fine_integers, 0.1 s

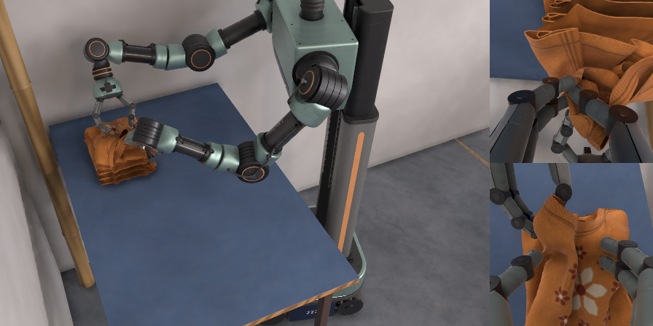R 635 -9 143, -17 57 -80, 96 28 0, 63, tips 0 -41 145, 12 40 147, -12 39 146. L 578 31 118, 20 -72 -67, 96 28 -2, 0, tips 0 5 146, 12 -4 147, -12 -5 148. Base. Camera 437 1337 1201, -11 -72 -68, -99 15 0
63530,-940,14341,-15497,-20691,-5090,6340,0,-4100,14517,1152,3951,14661,-1152,3949,14644,57806,3060,11785,14295,19266,-6631,0,0,547,14604,1151,-377,14704,-1151,-480,14756,0,0,0

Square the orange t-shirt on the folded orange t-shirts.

63720,-1432,15626,-15399,-20739,-5043,7006,0,-4427,14503,1151,4322,14642,-1152,4321,14625,57490,3029,11777,14386,19294,-6742,0,0,-2585,12517,1152,2108,13298,-1151,2139,13229,-1,-1,-1
